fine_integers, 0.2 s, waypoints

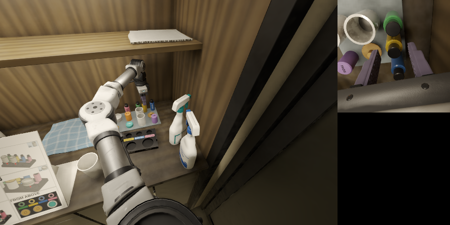R 908 46 177, 1 0 -100, 97 23 1, 46. Base. Camera 253 -13 649, 74 -12 -67, -16 -99 0
90806,4563,17716,19394,24626,146,4623,0,0,0

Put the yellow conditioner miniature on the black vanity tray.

90804,4563,15116,19379,24622,159,4623,2,-1,-1
